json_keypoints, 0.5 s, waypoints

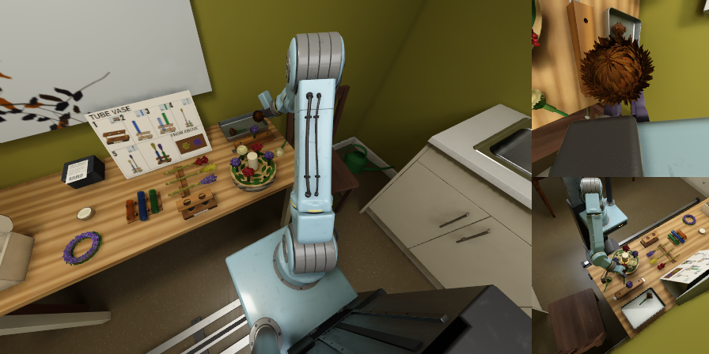R 635 -157 203, 64 41 -65, 63 21 75, 10. Base. Camera 4 151 696, 52 -27 -81, -47 -88 0
{"arm": {"points": [557.6, -206.3, 281.4, 625.0, -160.7, 191.9, 644.1, -154.3, 214.7]}, "base": [0.0, 0.0, 0.000]}

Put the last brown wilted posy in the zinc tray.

{"arm": {"points": [685.2, -230.0, 234.5, 754.8, -208.2, 138.7, 762.7, -193.6, 149.8]}, "base": [0.0, 0.2, 0.000]}
